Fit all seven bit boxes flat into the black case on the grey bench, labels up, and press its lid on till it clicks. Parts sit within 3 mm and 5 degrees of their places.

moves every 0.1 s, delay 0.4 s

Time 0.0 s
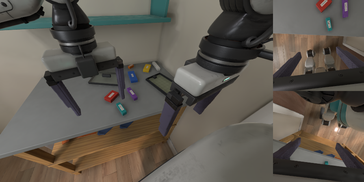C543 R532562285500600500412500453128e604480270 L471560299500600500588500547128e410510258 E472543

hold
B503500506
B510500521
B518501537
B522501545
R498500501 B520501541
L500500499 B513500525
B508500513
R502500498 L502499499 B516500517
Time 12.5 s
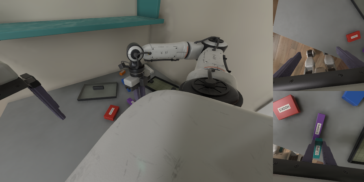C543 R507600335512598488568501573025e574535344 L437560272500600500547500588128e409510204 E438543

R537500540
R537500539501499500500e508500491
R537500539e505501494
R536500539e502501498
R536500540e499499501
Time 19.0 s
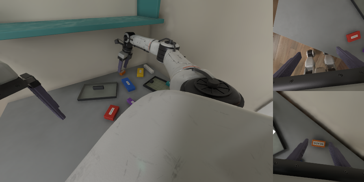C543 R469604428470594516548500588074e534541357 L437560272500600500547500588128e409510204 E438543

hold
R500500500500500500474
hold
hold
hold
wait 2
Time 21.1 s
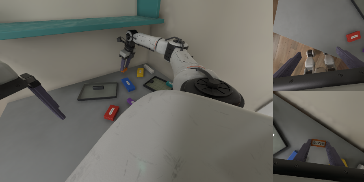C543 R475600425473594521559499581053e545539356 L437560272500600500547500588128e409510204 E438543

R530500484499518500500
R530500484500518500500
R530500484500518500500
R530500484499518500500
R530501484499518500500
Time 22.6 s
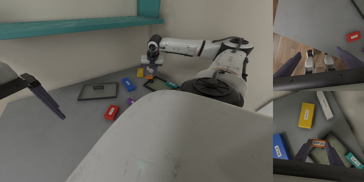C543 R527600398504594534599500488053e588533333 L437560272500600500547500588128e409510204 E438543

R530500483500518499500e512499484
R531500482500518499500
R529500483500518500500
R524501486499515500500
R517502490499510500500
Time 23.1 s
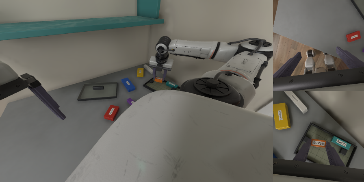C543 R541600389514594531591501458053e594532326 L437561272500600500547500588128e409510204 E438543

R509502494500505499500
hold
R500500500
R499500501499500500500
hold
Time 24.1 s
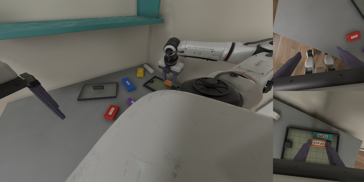C543 R556600381523594525574499433053e599530318 L437560272500600500547500588128e409510204 E438543

hold
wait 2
R500502500
R499505500
R499509500
R500511500501500501500e501505499
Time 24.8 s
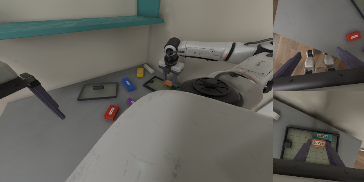C543 R556600380523594525574499433053e599530317 L437560272500600500547500588128e409510204 E438543

R501510500
R502509500
R502508500
R501506500
R500503500
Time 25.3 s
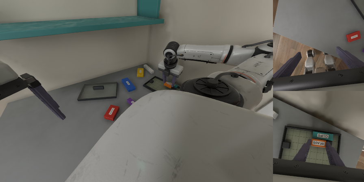C543 R556605380523594526574500433053e599532317 L437561272500600500547500588128e409511204 E438543

R500501500
hold
hold
R500500500500500500510
R500500500500500500508
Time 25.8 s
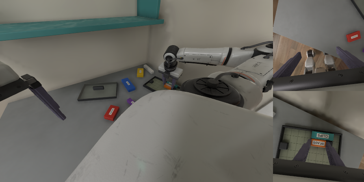C543 R557608380523594526574500433053e599532317 L437561272500600500547500588128e409511204 E438543

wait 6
R500490500
R498480502
R491482508498497501500
R481490517497493502513
R471497526495489503500e483507527
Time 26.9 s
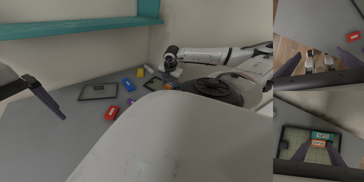C543 R557608380523594526574500433061e599532317 L437561272500600500547500588128e409511204 E438543

R465500532494486504500e477507532
R462500534494485504500e472506534
R462501534494485504500e470508533
R462500534494485504500
R463500534494485503500
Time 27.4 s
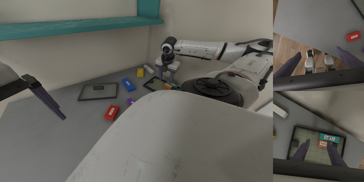C543 R549601387518596523580500440069e595533324 L437561272500600500547500588128e409511204 E438543

R463501534494485502500
R463501533494485502500
R465501532494486502500
R468501530495487501500
R473503526496489501500
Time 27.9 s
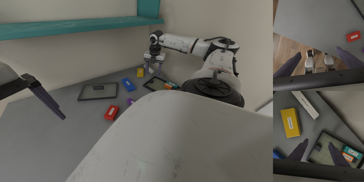C543 R528601406505599514594500465074e577536343 L437561272500600500547500588128e409510204 E438543

R480505521497492500500
R488504513499495500500
hold
hold
hold
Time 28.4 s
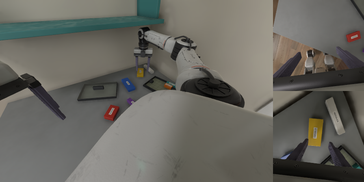C543 R510602422500600501599500490074e547538355 L437561272500600500547500588128e409510204 E438543

hold
hold
R502508502
R502516503499501500500
R501517502
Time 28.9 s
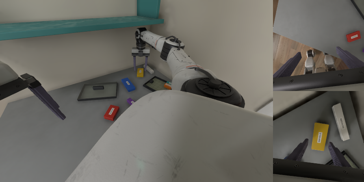C543 R507603425500600500600500495074e538539356 L437561272500600500547500588128e409510204 E438543

R500512500
R500506499
hold
hold
R500500501500500500474
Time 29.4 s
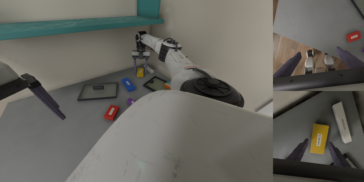C543 R508609426500600499600500494074e536540356 L437561272500600500547500588128e409510204 E438543

hold
R500500500
hold
hold
hold
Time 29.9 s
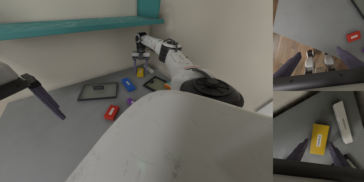C543 R508610426500600500600500494074e536541357 L437561272500600500547500588128e409510204 E438543

hold
hold
R500486500500500500494
R501473499
R506476495500496500500
R513488490500491500500
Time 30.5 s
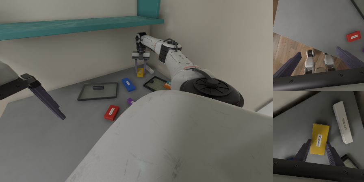C543 R508609426500600500600500494053e536541357 L437561272500600500547500588128e409510204 E438543

R519496485500487500500
R523499481500485500500
R525500480500484500500
R524500480499483500500
R524500480499483500500
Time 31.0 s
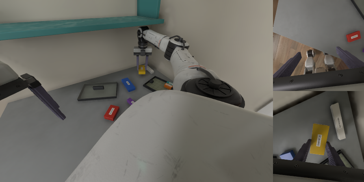C543 R511601423500600500600500503053e543538356 L437561272500600500547500588128e409510204 E438543

R525500480499484500500
R525500480499484500500
R524500481499483500500e528498485
R524500480499483500500e527500483
R524500480500484500500
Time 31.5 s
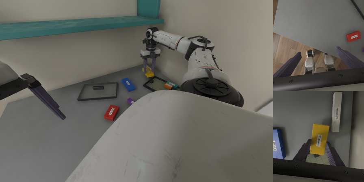C543 R525601412500600501594499533053e564537350 L437561272500600500547500588128e409510204 E438543

R525499481500484500500
R524500481499484500500
R519501484499487500500
R514501489499491500500
R507501495500495500500
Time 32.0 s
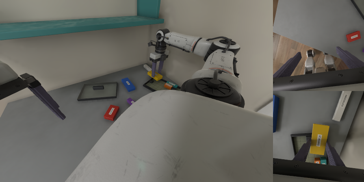C543 R538601401500600501579499561053e580535340 L437561272500600500547500588128e409510204 E438543

R502500499500499500500
R500500500
hold
hold
R500501500
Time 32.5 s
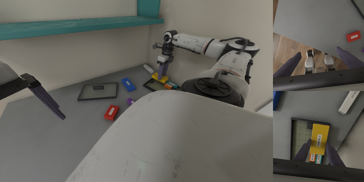C543 R546601395500600500567500574053e588534333 L437561272500600500547500588128e409510204 E438543

R499503501
R499508500
R500512500
R500512500
R500510500
R500508500
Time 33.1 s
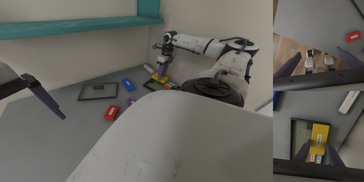C543 R546602396500600500567500574053e588534333 L437561272500600500547500588128e409510204 E438543

R500506500
hold
R500501500
hold
hold
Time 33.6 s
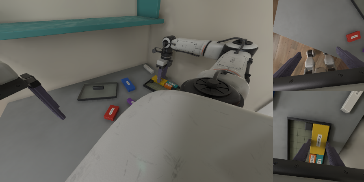C543 R546608395500600500567500574053e587534333 L437561272500600500547500588128e409510204 E438543

R500501500500500500510
R500501500500500500508
hold
hold
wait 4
R501489500
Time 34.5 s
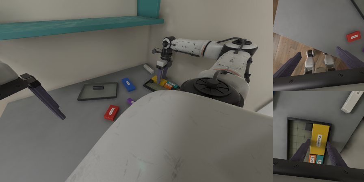C543 R546609395500600500567500574061e587534334 L437561272500600500547500588128e409510204 E438543

R500479502500501500500
R495482512501503501500e495504505
R490490524502506502485
R486496536503509503500
R483499544504511503500
R482500548505511503500
R481500549506512503500
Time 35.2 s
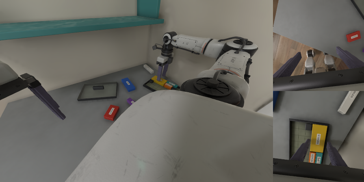C543 R545602398499600501569500573061e586534335 L437560272500600500547500588128e409510204 E438543

R482500549506512503500
R483500548506511503500
R486502539505509502500
R490503528504507501500
R495502516
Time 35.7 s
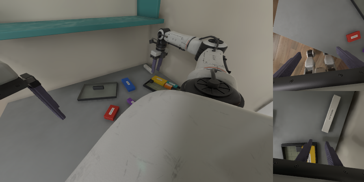C543 R536601420494600507582501558046e570536347 L437560272500600500547500588128e409510204 E438543

R499500506502501500500
hold
hold
R501509501
R503516501
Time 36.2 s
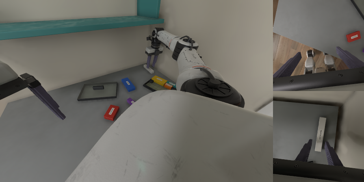C543 R530602438492599514589501545046e551538354 L437560272500600500547500588128e409510204 E438543

R502516501
R501512500
R500507500
hold
hold
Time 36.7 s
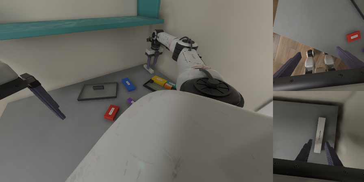C543 R530606438492598515589500545046e551539354 L437560272500600500547500588128e409510204 E438543

R499500500500501500474
hold
hold
hold
hold
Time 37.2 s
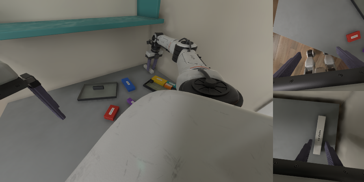C543 R531609438492598516589500545046e551540354 L437560272500600500547500588128e409510204 E438543

hold
R500500500500500500494
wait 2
R500485500
R501472499
R504477490500504500500
R508489480500509500500
R512496470500513500500
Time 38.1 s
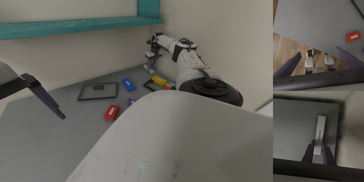C543 R530609438492598516590500544025e551540354 L437560272500600500547500588128e409510204 E438543

R514499463499516500500
R515500459499517501500e544497477
R515501458499517501500
R514501459499517501500
R515501459499518500500
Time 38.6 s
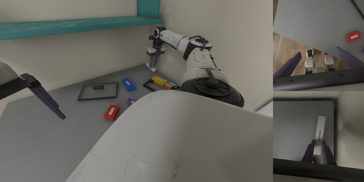C543 R534600431495598517594499533025e565537349 L437560272500600500547500588128e409510204 E438543

R515500459499518500500
R515500460499517500500
R515500460499517500500e522499474
R516500459498518500500e521500473
R515500460499518501500e518499474
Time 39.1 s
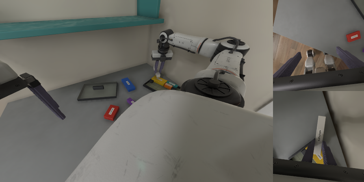C543 R542600409500598519600500501025e585534335 L437560272500600500547500588128e409510204 E438543

R515500460499517500500e517498473
R515501460499517500500
R515500460499518500500
R515500459499518500500
R514500461499516500500
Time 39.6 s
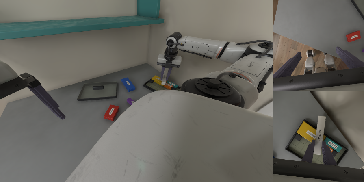C543 R550600387506598517595500469025e598533320 L437561272500600500547500588128e409510204 E438543

R512501468499513500500e510501473
R509502477499510500500
R504501489
R501500497
R500500500500500500500
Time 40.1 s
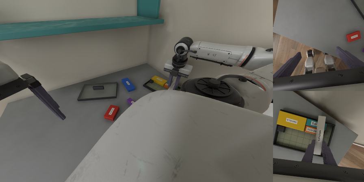C543 R558600365511598514580500440025e605531304 L437561272500600500547500588128e409510204 E438543

hold
hold
R500501500500501500500
R500504500
R500508500500501500500
R500512500
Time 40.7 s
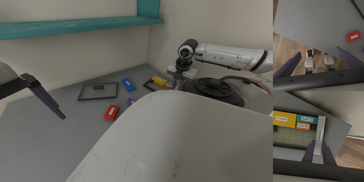C543 R560601359512598513574500433025e607532299 L437560272500600500547500588128e409510204 E438543

R500512500
R500510500
R500508499
R500506500
R500503500
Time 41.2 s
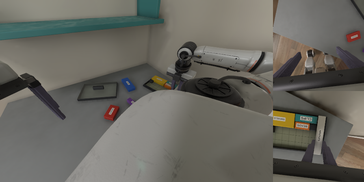C543 R560604359512599512573500432025e607532299 L437560272500600500547500588128e409510204 E438543

R500501500
hold
hold
R500500500500500500510
R500500500500500500508
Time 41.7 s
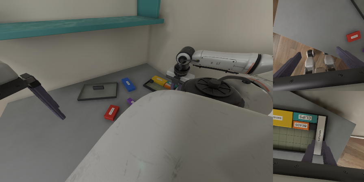C543 R560608359512598513573500432025e607532299 L437560272500600500547500588128e409510204 E438543

hold
hold
hold
hold
hold
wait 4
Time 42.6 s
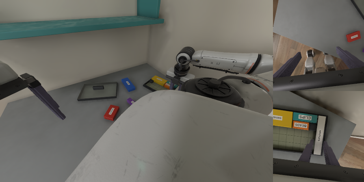C543 R560608359512598513573500432035e607532299 L437560272500600500547500588128e409510204 E438543

R500489500
R498480499e501501498
R489483496500501501500e498502505
R476492493499501501540
R464497489497501502540
R455499486497502502540
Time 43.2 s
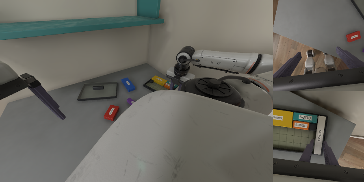C543 R560606359512598513573500432033e607532299 L437560272500600500547500588128e409510204 E438543

R452500486497502502540
R451501486497502503540e480507540
R451501485497502504540
R452500485497502503540
R451500485497502503540
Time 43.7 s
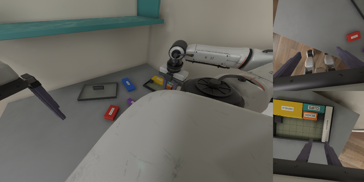C543 R545601354510599510572500430054e603532309 L437561272500600500547500588128e409510204 E438543

R451500486497502503540
R452500486497502503500
R453500486498502504500
R462502488498502503500
R473504492498501502500
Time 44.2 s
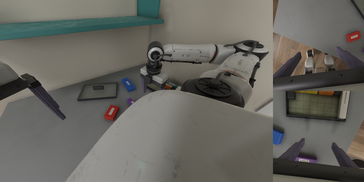C543 R519602346505600505569500428109e589534331 L437561272500600500547500588128e409510204 E438543

R486504496
hold
hold
hold
R500508500
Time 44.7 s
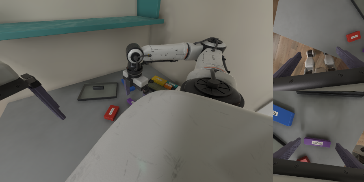C543 R497602340501600500567499426128e571536346 L437561272500600500547500588128e409510204 E438543

R501515500500501501500
R501515500
R501512500
R500507500
hold
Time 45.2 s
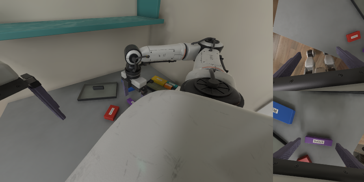C543 R496604339500600500567500426128e570536347 L437561272500600500547500588128e409510204 E438543

hold
R500500500500499500477
hold
hold
hold
hold
